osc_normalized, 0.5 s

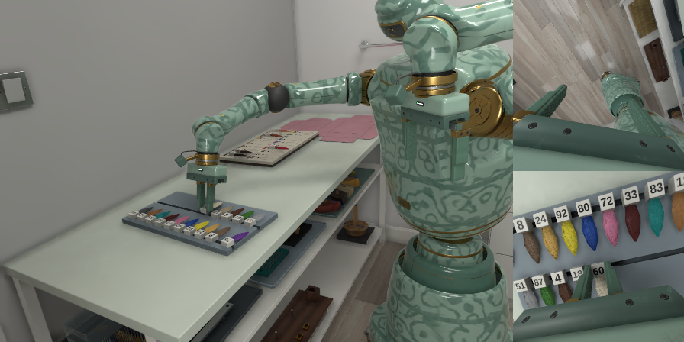R 701 -144 40, 19 16 -97, 64 -77 0, 22. L 337 333 250, -4 0 -100, 1 -100 0, 110. Base. Camera 769 889 490, -20 -92 -33, -96 25 -10

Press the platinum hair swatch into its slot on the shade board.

[-0.300, -0.438, 0.222, 0.005, -0.001, -0.353, 1.00, 0.000, 0.000, 0.000, 0.000, 0.000, 0.000, -1.00, 0.000, 0.000, 0.000]
